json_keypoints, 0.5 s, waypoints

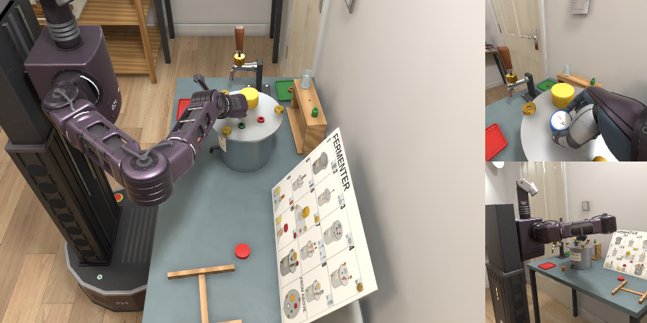R 439 -6 955, -20 55 -81, 94 34 -1, 21, tips 12 16 104, 13 61 105, 5 38 53, -9 34 48, -18 34 44. Base. Camera 453 -858 1722, 2 65 -76, 100 -2 1
{"arm": {"points": [462.8, -72.0, 1052.6, 419.5, -13.3, 955.1, 457.8, 0.4, 954.9], "thumb": [12.3, 15.9, 104.4], "index": [12.8, 60.6, 105.0], "middle": [5.0, 37.7, 53.1], "ring": [-8.6, 34.2, 47.7], "little": [-18.0, 33.9, 43.6]}, "base": [0.0, 0.0, 0.000]}

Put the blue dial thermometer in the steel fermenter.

{"arm": {"points": [461.9, -71.9, 1050.4, 426.5, -11.2, 952.3, 450.6, -2.5, 952.2], "thumb": [13.0, 27.9, 102.4], "index": [14.2, 49.1, 102.3], "ring": [-8.8, 34.3, 47.4], "little": [-17.6, 33.9, 43.6]}, "base": [-0.1, 0.1, 0.000]}
